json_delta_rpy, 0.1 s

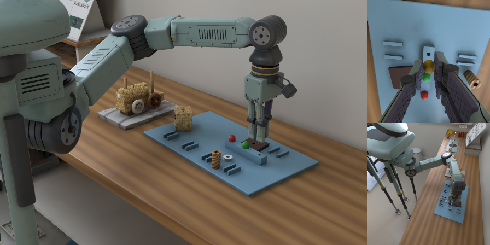R 689 -179 95, 0 0 -100, -99 -10 0, 16. Base. Camera -169 -967 632, 56 72 -41, 79 -62 1

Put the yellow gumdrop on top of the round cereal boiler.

{"arm": {"position": {"x": -1.8, "y": 11.2, "z": 6.4}, "rotation": {"roll": 0.0, "pitch": -0.1, "yaw": 2.1}, "grip": 0.11}}
